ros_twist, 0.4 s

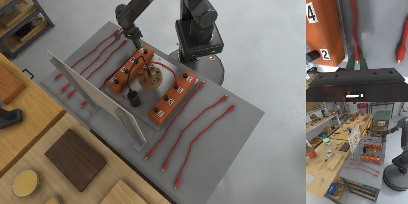R 133 -410 18, 21 18 -96, -72 -63 -28, 14. Base. Camera 970 -370 981, -43 -2 -90, 17 98 -10

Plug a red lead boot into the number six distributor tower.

twist: {linear: {x: -0.013, y: -0.014, z: 0.019}, angular: {x: -0.06, y: 0.09, z: 0.00}}
gripper: {position: 0.000}
cmd_vel: {linear: {x: 0.000, y: 0.000}, angular: {z: 0.000}}
